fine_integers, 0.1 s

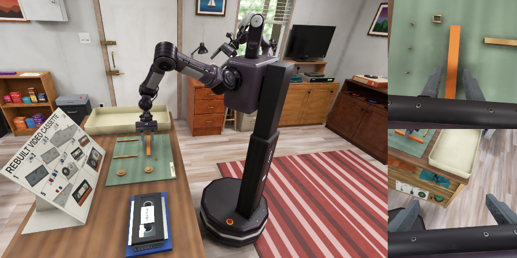R 325 -47 389, 40 59 -70, 92 -28 29, 110. L 322 530 38, -35 26 -90, 60 80 -1, 35. Base. Camera -420 1036 642, 56 -66 -50, -75 -66 4
32472,-4708,38866,-20891,-17420,-10894,11000,32168,52991,3800,-8628,-25712,-1882,3501,0,0,0

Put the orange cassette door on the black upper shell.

32307,-4731,38533,-20896,-17527,-10856,11000,32140,52971,3825,-8621,-25660,-1960,1,-1,-1,4
